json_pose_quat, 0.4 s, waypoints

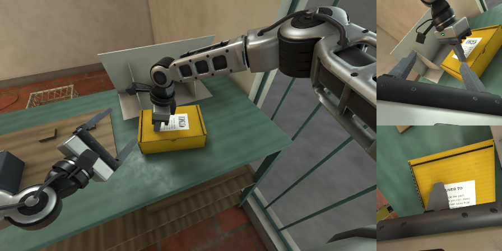R 495 12 903, 2 24 -97, 100 -7 0, 0. L 417 97 1008, 83 -54 -13, -40 -42 -81, 90. Base. Head -12 49. Camera 116 -17 1327, 65 -14 -75, -21 -98 0
{"right": {"position": [0.495, 0.012, 0.903], "rotation": [0.083, -0.725, -0.678, -0.090], "gripper": 0.000}, "left": {"position": [0.417, 0.097, 1.008], "rotation": [0.126, -0.540, 0.523, -0.647], "gripper": 0.090}, "base": [0.000, 0.000, 0.000], "head": [-0.208, 0.849]}

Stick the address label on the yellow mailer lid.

{"right": {"position": [0.494, 0.009, 0.920], "rotation": [0.083, -0.724, -0.678, -0.089]}, "left": {"position": [0.418, 0.097, 1.007]}}
